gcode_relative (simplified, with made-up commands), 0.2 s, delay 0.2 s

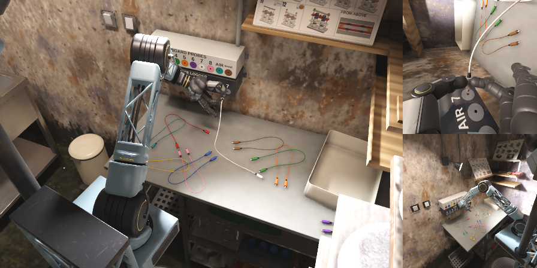R 825 70 241, 33 -86 -40, -7 40 -91, 4, tips 0 -17 157, 30 98 175, 0 11 159, -30 106 172. Base. Camera -249 -486 1239, 59 37 -72, 52 -85 -2

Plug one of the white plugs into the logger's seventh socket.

G91 G1 X6.3 Y-0.7 Z-0.8 A0.0 B0.0 C0.2 S0.0
